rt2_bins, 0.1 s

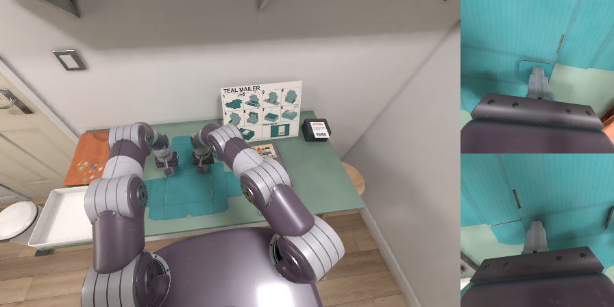R 530 24 15, 0 0 -100, 5 100 0, 0. L 541 187 22, 0 1 -100, 4 100 1, 0. Base. Head -10 54. Camera 14 -12 846, 57 -10 -81, -17 -98 0

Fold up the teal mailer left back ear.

0 128 128 128 128 128 128 255 128 128 127 128 128 128 255 128 128 128 128 128
